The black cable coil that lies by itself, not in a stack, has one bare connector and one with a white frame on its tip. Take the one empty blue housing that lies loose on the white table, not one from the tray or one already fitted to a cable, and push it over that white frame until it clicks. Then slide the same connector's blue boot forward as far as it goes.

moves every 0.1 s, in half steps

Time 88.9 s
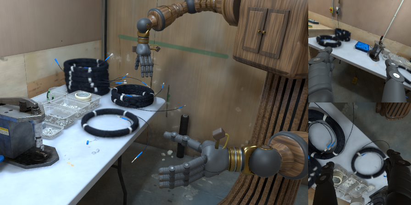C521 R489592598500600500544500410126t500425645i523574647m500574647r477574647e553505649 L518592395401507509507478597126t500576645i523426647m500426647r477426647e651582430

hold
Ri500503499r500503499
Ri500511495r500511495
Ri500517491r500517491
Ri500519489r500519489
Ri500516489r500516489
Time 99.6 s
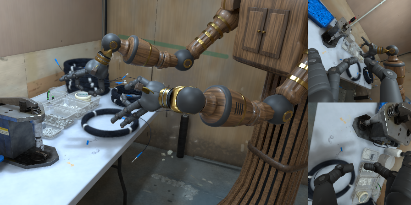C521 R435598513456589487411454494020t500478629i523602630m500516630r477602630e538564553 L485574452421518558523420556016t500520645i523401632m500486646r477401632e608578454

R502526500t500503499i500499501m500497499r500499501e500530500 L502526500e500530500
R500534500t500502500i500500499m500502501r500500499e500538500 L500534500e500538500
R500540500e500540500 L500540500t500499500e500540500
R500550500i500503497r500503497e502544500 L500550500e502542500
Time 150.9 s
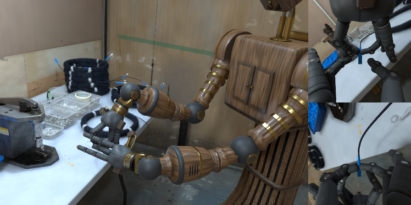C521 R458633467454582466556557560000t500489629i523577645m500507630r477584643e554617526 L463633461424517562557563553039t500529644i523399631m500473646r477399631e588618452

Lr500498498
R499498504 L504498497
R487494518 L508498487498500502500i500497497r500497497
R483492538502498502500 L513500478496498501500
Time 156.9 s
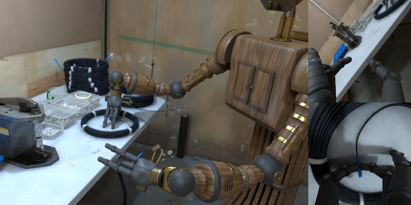C521 R459656573499600497475497403000t500489629i523579644m500507630r477585643e540616598 L483632435420524555550577539039t500530644i523399631m500472646r477400631e606628441

hold
hold
L498502500
hold
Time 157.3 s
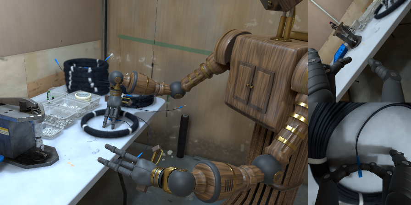C521 R459656572499600497475497403000t500489629i523579644m500507630r477585643e540616598 L483632435420524555550577540039t500530644i523399631m500472646r477400631e606628441

L496500499
R502510498
R502510500 L498500502
R504512501 L498500502
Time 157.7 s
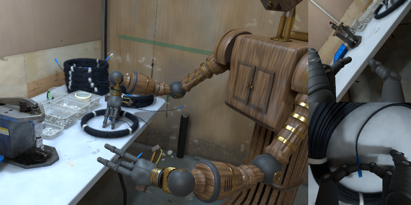C521 R459656573499600497475497403000t500489629i523580644m500507630r477585642e540616598 L483632435420524555550577539039t500530644i523399631m500472646r477400631e606627441

R506518501510502497500
R506522499
R506522497510502497500t500507496i500497502m500489493
R504522497 L498502498
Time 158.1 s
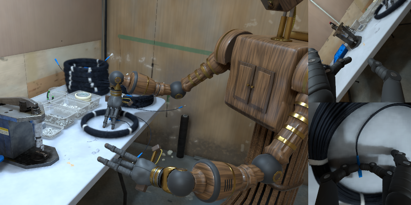C521 R459656573500600498474498403000t500489629i523581643m500507630r477587642e540616598 L483632435420524555550577539039t500530644i523399631m500472646r477400631e605627441

hold
hold
R504518499508500499500t500505497i500498501m500492495r500499501
R504514499506500499500t500501499i500499500m500498499r500501500 L498502500
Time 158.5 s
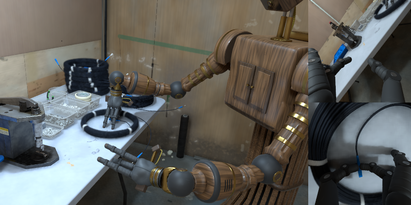C521 R459657573499600497474497403000t500489629i523581643m500507630r477587641e540616599 L483632435420524555550577539039t500530644i523399631m500472646r477400631e606627441

R502512498506504499500t500499500i500501500m500501500
R504512497508508499500t500497500i500500501m500502500
R503510496508510499500t500496500i500500501m500504500
R501510496508510499500t500495500i500501499m500506500
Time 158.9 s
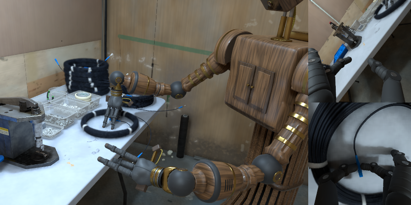C521 R460657573499600497470497405006t500486629i523582643m500510631r477587642e540616599 L483632435420524555550577539039t500530644i523399631m500472646r477400631e606628441

R500512498508512499500t500488500i500509495m500513500r500506496
R500510500506512499500t500482501i500513493m500520500r500514490
R498506500506512499500t500480506i500517489m500525510
R498496498506512499500t500475515i500514489m500526516r500514488
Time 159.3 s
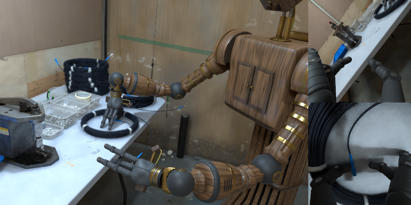C521 R459657572500600499462499407044t500469632i523597634m500531635r477597634e540616598 L483632435420524555550577539039t500530644i523399631m500472646r477400631e606628441

R500488500504512499500t500472514i500513488m500527513r500509492
R500492502502512498500t500473509i500505496m500526508r500504496
R498498502502512498500t500473503i500501500m500528502
R496500501502510500500t500478500i500497503m500517500r500499501
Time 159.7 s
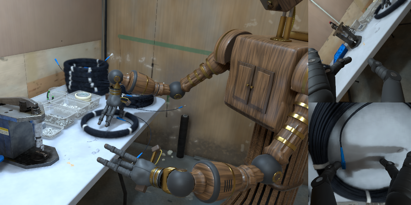C521 R459654572500600500456500410098t500443645i523605627m500558647r477603629e539616596 L483632435420524555550577540039t500530644i523399631m500472646r477400631e606627441

R498498502500510500500t500486499m500502500 L500500500
R501496504500512500500t500503500m500495500
R501496504500512502500t500508500 L504496501
R497498504500510502500t500508501m500495501
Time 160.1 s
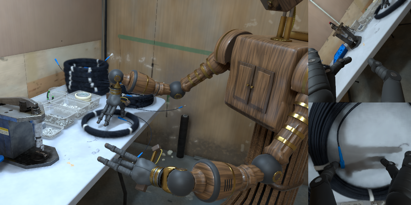C521 R459654573500600500447500415105t500438645i523602629m500560646r477603629e539615597 L483632436420524556550577539039t500530644i523399631m500472646r477400631e606628441

R494500501500508500500t500513502i500496504m500483502r500497502
R496500501500508500500t500520502i500494505m500471501r500494505
R500498502500506500500t500498500i500501499m500500499r500501499
R503500506t500503500i500499500m500496500r500499500
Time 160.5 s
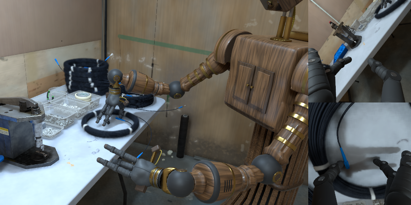C521 R458654573500600500443500418081t500447647i523600632m500546648r477600631e538615597 L483632435420524555550577540039t500530644i523399631m500472646r477400631e606627441

R501500504t500505499i500495504m500495499r500494504
R501496504t500495498i500503498m500511499r500503498
R502492502m500516498r500504497
R502486500m500515499r500505496
